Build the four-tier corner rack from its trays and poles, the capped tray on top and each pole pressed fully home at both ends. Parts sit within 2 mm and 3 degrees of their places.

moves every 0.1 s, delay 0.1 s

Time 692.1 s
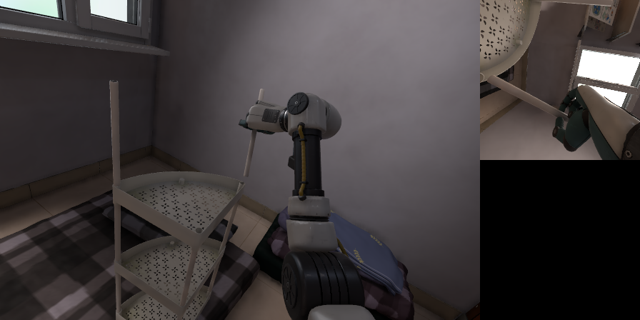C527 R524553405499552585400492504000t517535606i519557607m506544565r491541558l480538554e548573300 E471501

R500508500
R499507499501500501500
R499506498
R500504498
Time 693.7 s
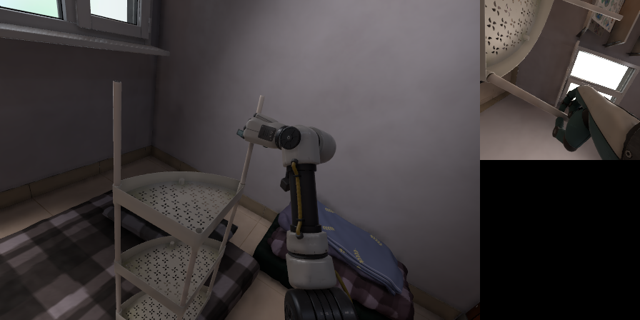C527 R524556401500532595401490503000t517535606i519557607m506544565r491541558l480538554e555590293 E471501

R500496484512500500500
R500497485512500500500
R500498486510500500500
R500499487509500500500
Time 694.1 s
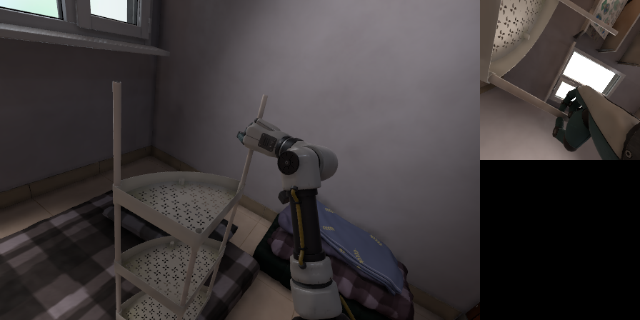C527 R524554395500516599401490501000t517535606i519557607m506544565r491541558l480538554e559598288 E471501

R500499487509499500500
R500500489508500500500
R500501491506500500500
R499501493505500500500
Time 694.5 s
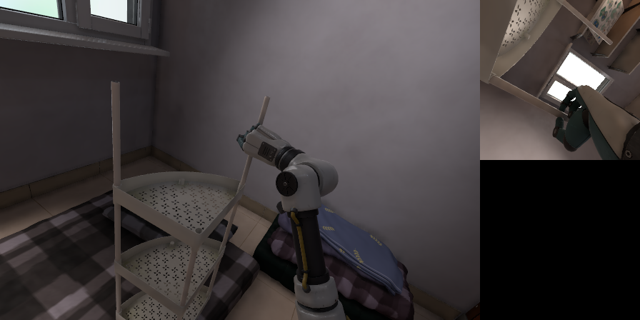C527 R524554391500504600401490500000t517535606i519557607m506544565r491541558l480538554e563604284 E471501

R499501495
R500501497
hold
R500500499500500500500
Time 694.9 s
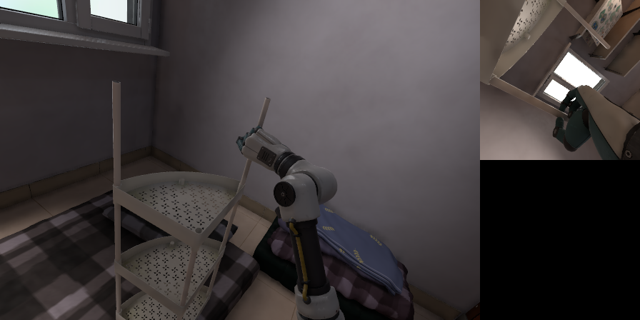C527 R524554389499500600401490499000t516535606i519557607m506544565r491541558l480538554e564605283 E471501

R499500500
R499501500
R500503500
R500506499499500500500
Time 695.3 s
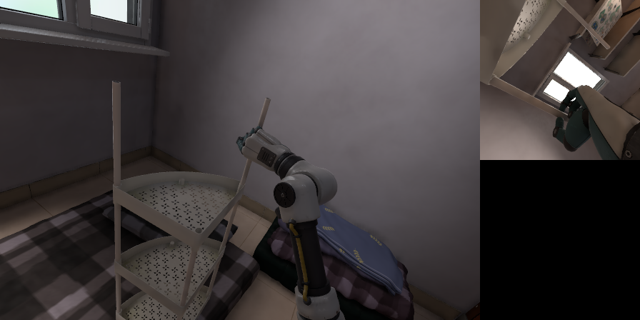C527 R524554389499500600401489499000t516535606i519557607m506544565r491541558l480538554e564605283 E471501

R500508500
R500510500
R500512501
R500514501
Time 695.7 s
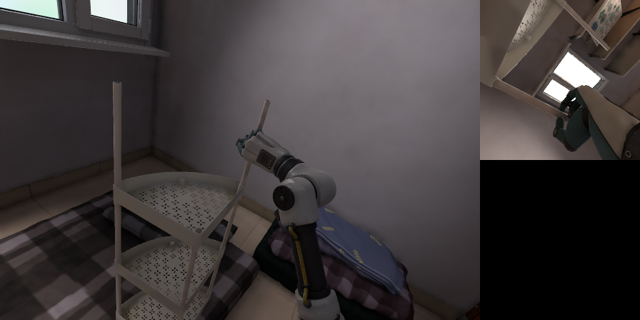C527 R524556389499500600401489499000t516535606i519557607m506544565r491541558l480538554e565606282 E471501

R500515502498500499500
R499516502
R499515502
hold
